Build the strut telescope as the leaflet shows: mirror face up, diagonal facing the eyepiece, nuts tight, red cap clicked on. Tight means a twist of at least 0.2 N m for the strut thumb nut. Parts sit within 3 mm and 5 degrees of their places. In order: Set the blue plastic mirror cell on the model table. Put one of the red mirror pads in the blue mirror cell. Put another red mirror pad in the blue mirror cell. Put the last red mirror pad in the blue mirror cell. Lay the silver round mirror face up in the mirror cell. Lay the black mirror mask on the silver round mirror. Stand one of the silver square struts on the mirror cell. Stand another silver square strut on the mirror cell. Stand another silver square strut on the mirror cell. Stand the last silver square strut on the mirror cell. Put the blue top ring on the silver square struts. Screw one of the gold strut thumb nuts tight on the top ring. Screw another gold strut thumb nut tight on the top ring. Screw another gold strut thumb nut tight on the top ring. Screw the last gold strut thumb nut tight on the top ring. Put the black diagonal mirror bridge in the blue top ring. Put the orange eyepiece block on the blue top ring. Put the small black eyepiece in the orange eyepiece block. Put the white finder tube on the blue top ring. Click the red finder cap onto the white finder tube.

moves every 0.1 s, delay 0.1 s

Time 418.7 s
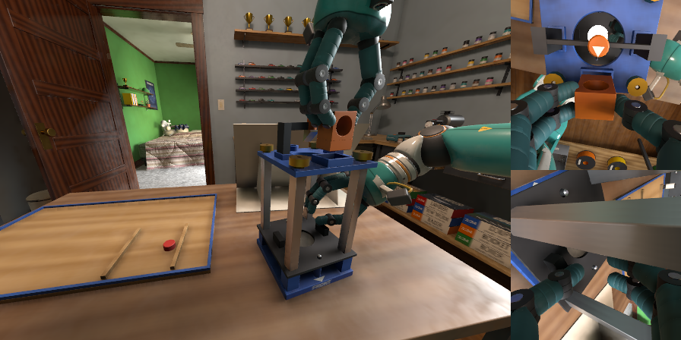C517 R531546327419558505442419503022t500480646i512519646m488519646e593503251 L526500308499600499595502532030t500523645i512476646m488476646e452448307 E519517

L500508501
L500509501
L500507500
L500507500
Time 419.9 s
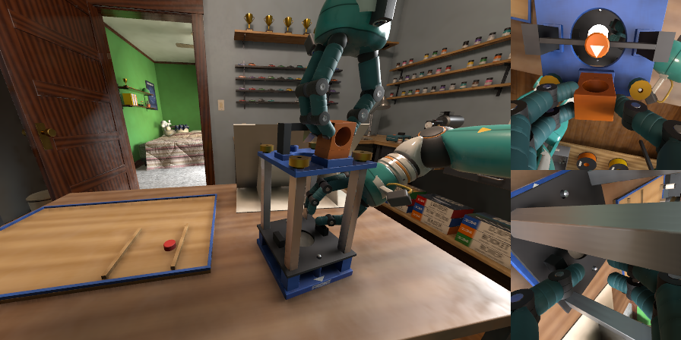C517 R531546327419558505442419503021t500481645i512519646m488519646e593503251 L526503309497600499595503532030t500522644i512476646m488476646e453450308 E519517

L499491501
Rt500496501 L500492500
hold
L500499500
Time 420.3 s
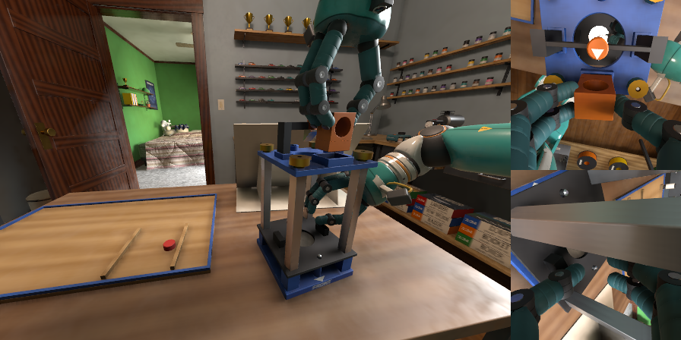C517 R531546327419558505442419503022t500480645i512519646m488519646e593503251 L526500309497600498595503532030t500522644i512476646m488476647e453448307 E519517

hold
L500501500
L500505500500501500500
L500509500499502500500
L500509500
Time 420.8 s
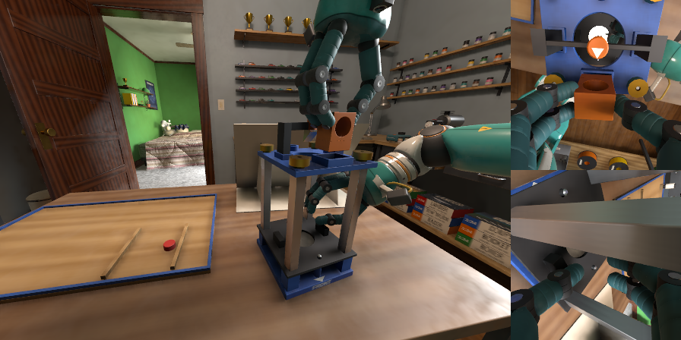C517 R531546327419558505442419503022t500480646i512519646m488519646e593503251 L526501309497600498595503531030t500522644i512476646m488476647e453448307 E519517

L500507501
L500508500
L500511500
hold
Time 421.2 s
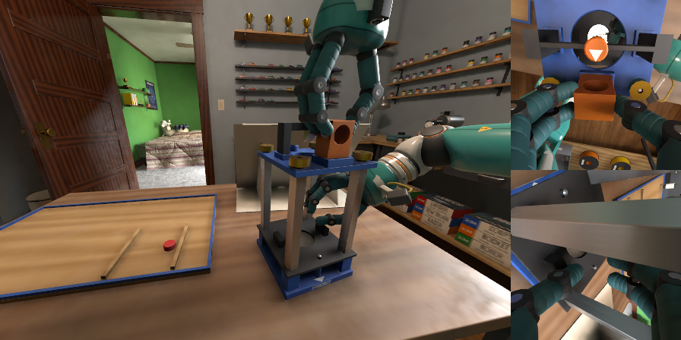C517 R531546327419558505442419503023t500479646i512519646m488519646e593503251 L526503309498600498595503530030t500522644i512476646m488476647e453450308 E519517

Rt500498501
hold
Rt500498501
hold
L499504503
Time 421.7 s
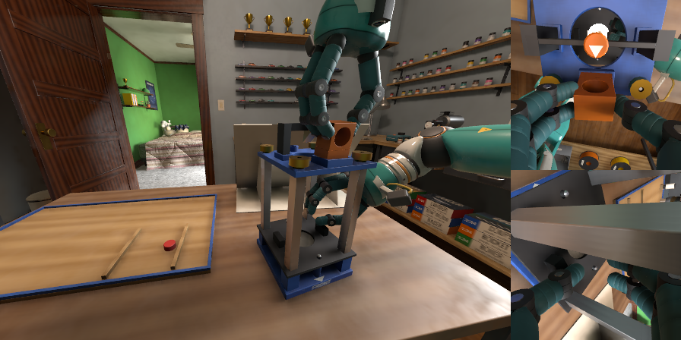C517 R531546327419558505442419503022t500480646i512519646m488519646e593503251 L526504308498600498595503530030t500522644i512476646m488476647e453450308 E519517

L499499503
L499495502
L500491501
L500492500
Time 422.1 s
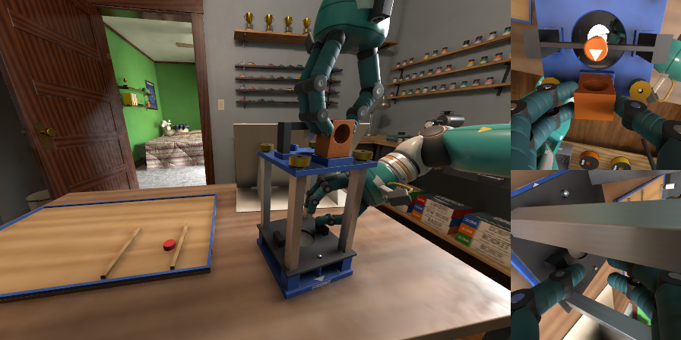C517 R531546327419558504442419503021t500481645i512519646m488519646e593503251 L526503309497600497595504530030t500522644i512476646m488476647e453449308 E519517

hold
Rt500497500
hold
hold
L501505501498500502500
